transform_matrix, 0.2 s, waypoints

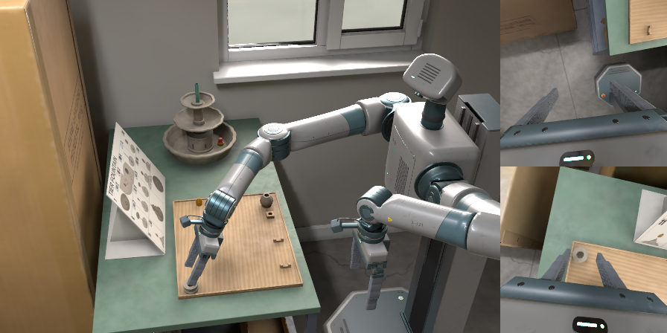R 780 142 72, 37 2 -93, 7 -100 0, 64. L 346 392 233, 0 0 -100, 0 -100 0, 128. Base. Camera 756 1366 1321, -10 -81 -58, -99 12 0
right matrix: 0.927 0.072 0.368 0.780 0.068 -0.997 0.024 0.142 0.368 0.003 -0.930 0.072; gripper: 0.064
left matrix: 1.000 0.002 -0.002 0.346 0.002 -1.000 -0.001 0.392 -0.002 0.001 -1.000 0.233; gripper: 0.128
base: 0.000 0.000 0.000

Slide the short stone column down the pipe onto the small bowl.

right matrix: 0.925 0.073 0.374 0.782 0.069 -0.997 0.025 0.150 0.375 0.003 -0.927 0.065
left matrix: 1.000 0.001 -0.001 0.346 0.001 -1.000 -0.001 0.392 -0.001 0.001 -1.000 0.233
